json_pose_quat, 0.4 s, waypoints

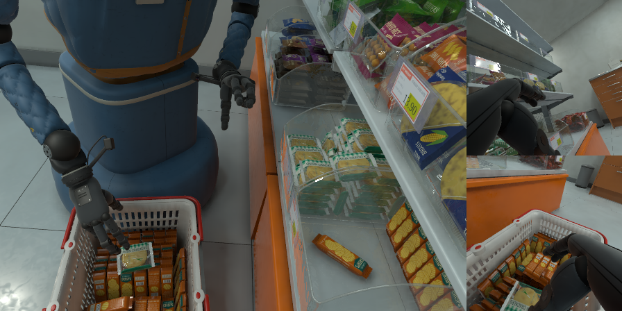R 364 -265 259, 17 38 -91, 89 -46 -3, 96, tips 17 -13 122, 29 106 123, 6 107 125, -13 40 67. L 417 29 487, 67 -58 -47, -53 7 -84, 96, tips 17 13 122, 29 -106 123, 6 -107 125, -13 -40 67. Camera 884 -472 909, -53 58 -62, 69 72 9
{"right": {"position": [0.364, -0.265, 0.259], "rotation": [0.124, -0.838, -0.502, -0.175], "gripper": 0.096, "thumb": [0.017, -0.013, 0.122], "index": [0.029, 0.106, 0.123], "middle": [0.006, 0.107, 0.125], "ring": [-0.013, 0.040, 0.067]}, "left": {"position": [0.417, 0.029, 0.487], "rotation": [0.141, -0.470, 0.716, -0.497], "gripper": 0.096, "thumb": [0.017, 0.013, 0.122], "index": [0.029, -0.106, 0.123], "middle": [0.006, -0.107, 0.125], "ring": [-0.013, -0.040, 0.067]}}

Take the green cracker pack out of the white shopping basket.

{"right": {"position": [0.362, -0.264, 0.250], "rotation": [0.107, -0.838, -0.511, -0.156]}, "left": {"position": [0.418, 0.025, 0.486], "rotation": [0.154, -0.448, 0.728, -0.495]}}
